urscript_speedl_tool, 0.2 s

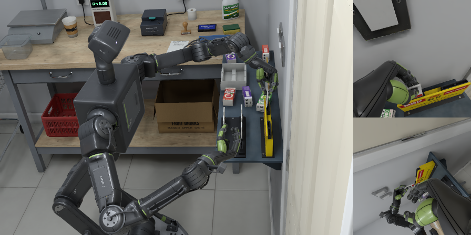R 84 980 1275, 24 -54 81, 69 68 25, 27, tips 15 26 125, 24 68 126, 7 67 126, -10 41 66, -21 39 59. L 254 1011 1537, -2 90 -43, -100 -1 4, 0, tips 15 -39 124, 24 -53 125, 6 -54 125, -10 -42 57, -22 -42 51. Base. Camera 1188, -6 58 81, 100 10 0

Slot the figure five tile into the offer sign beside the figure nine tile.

speedl(in_tool([0.001, 0.000, -0.002, 0.00, 0.00, 0.00]), a=5) # right
rq_move(183) # right
set_thumb([0.000, 0.000, 0.000]) # right
set_index([0.000, 0.000, 0.000]) # right
set_middle([0.000, 0.000, 0.000]) # right
set_ring([0.000, 0.000, 0.000]) # right
set_little([0.000, 0.000, 0.000]) # right
speedl(in_tool([0.000, -0.009, 0.001, 0.00, 0.00, 0.00]), a=5) # left
rq_move(255) # left
set_thumb([0.000, 0.000, 0.000]) # left
set_index([0.000, 0.000, 0.000]) # left
set_middle([0.000, 0.000, 0.000]) # left
set_ring([0.000, 0.000, 0.000]) # left
set_little([0.000, 0.000, 0.000]) # left
set_base([0.000, 0.000, 0.00])
